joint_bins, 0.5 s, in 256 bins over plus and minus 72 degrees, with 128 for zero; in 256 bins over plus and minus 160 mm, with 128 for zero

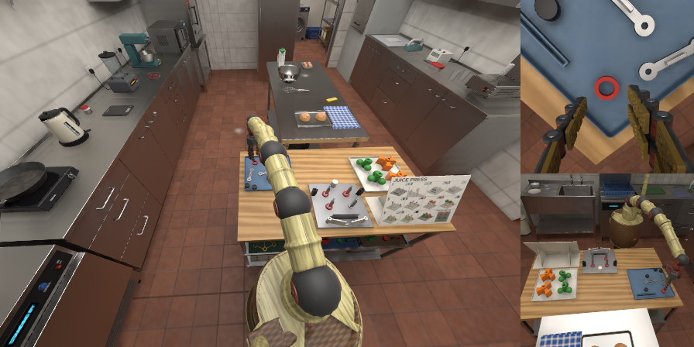R joints 12 72 7 33 0 68 -40, 860 -170 910, 0 0 -100, -48 88 0, 53. Torso joints 306. Base. Camera 52 157 1792, 57 -26 -78, -42 -91 0

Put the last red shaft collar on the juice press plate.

128 132 128 126 128 126 128 102 128 128 128 128
